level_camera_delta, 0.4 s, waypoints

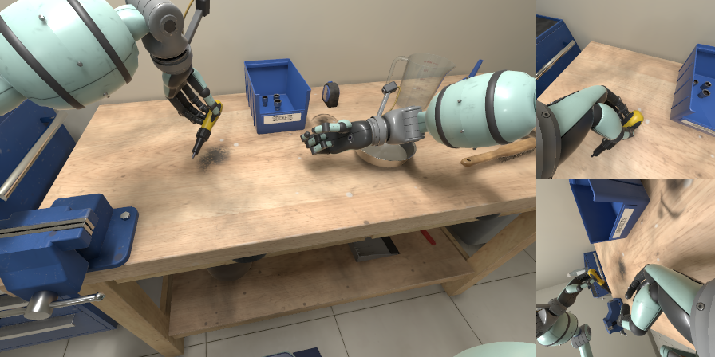R 83 299 436, -85 -32 -43, -50 74 45, 3, tips 17 34 106, 18 61 108, 7 43 74, -10 40 66. L -125 281 496, 52 85 8, 73 -40 -55, 20, tips 17 -36 125, 23 -71 126, 4 -69 128, -13 -64 122. Camera 1297, 0 70 71, 100 0 0

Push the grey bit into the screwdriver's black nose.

R555497506499493508501t500500500i500500500m500500500r500500500 L515549488487504547485t501472489i499515496m500511496r500502500
